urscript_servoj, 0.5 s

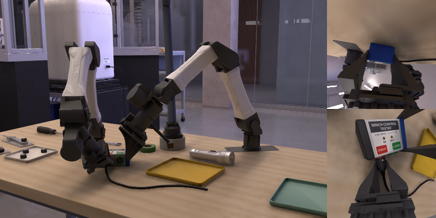R joints -6 14 126 64 62 -10, 225 -243 23, -30 51 -81, 10 86 50, 23. L joints 73 25 103 13 77 -15, 174 -171 32, -4 -67 -75, 100 -5 -1, 65. Camera 1390 -193 399, -98 11 -17, 12 99 -1
servoj([-0.1010, 0.2389, 2.1909, 1.1178, 1.0779, -0.1829]) # right
rq_move(178) # right
servoj([1.2771, 0.4276, 1.7926, 0.2229, 1.3426, -0.2549]) # left
rq_move(35) # left

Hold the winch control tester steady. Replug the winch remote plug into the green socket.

servoj([-0.0847, 0.2377, 2.1783, 1.1214, 1.0764, -0.2216]) # right
rq_move(212) # right
servoj([1.2766, 0.4279, 1.7926, 0.2210, 1.3471, -0.2498]) # left
rq_move(69) # left
